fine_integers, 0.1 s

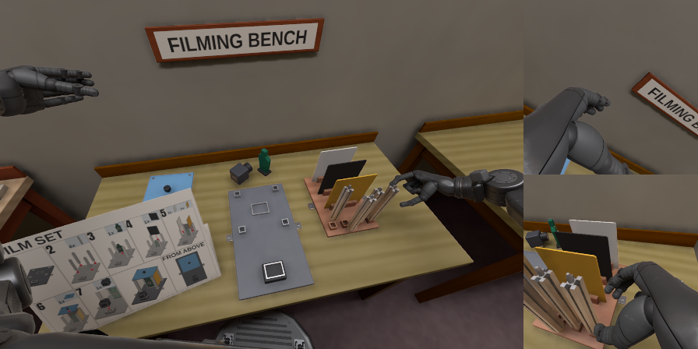R 477 -401 152, -17 63 -76, 97 26 0, 45, tips 15 16 124, 24 76 125, 6 76 125, -10 40 66, -21 39 59. L 454 385 496, 59 -73 -34, -74 -66 12, 96, tips 15 12 123, 21 -106 124, 4 -106 125, -13 -107 122, -28 -104 102. Base. Head 4 49. Camera 69 5 690, 65 5 -75, 7 -100 0
47694,-40089,15247,-15351,-20008,-5601,4525,1522,1602,12428,2375,7608,12512,592,7646,12493,-987,4038,6619,-2115,3922,5932,45442,38510,49582,20376,-8162,13486,9600,1503,1196,12309,2112,-10564,12424,395,-10617,12530,-1256,-10691,12154,-2816,-10438,10222,0,0,0,698,8536

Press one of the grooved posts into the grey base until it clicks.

47600,-39600,14745,-15346,-20021,-5603,4285,1521,1729,12413,2379,7596,12462,595,7619,12488,-994,4057,6643,-2079,3922,5978,45453,38507,49580,20367,-8158,13495,9600,1501,1195,12310,2112,-10563,12425,394,-10616,12531,-1257,-10692,12153,-2816,-10437,10222,1,-6,0,698,8536
